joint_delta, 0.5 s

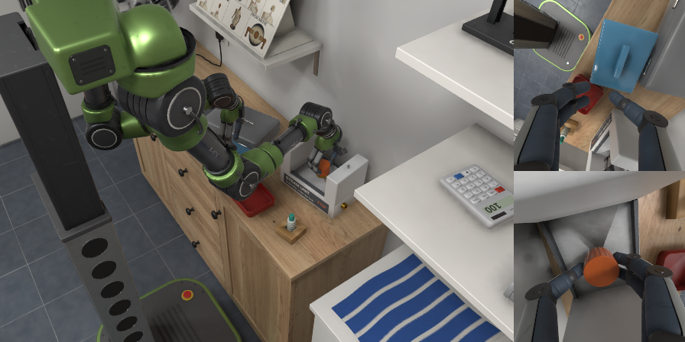R joints -16 21 71 -10 -57 -164, 624 -76 107, -8 -1 -100, -100 -5 8, 36, tips 0 -27 144, 12 27 146, -12 26 146. L joints -23 -10 121 -28 -87 -132, 408 128 182, -6 -4 -100, 87 48 -7, 27, tips 0 23 146, 12 -22 147, -12 -21 147. Torso joints 761. Base. Camera -162 -921 1232, 38 60 -71, 84 -55 -2

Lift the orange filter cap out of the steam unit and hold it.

R500497537505466493485t500533486i500473490m500473490 L500500500500500500501t500501500i500500500m500499500 B500500500
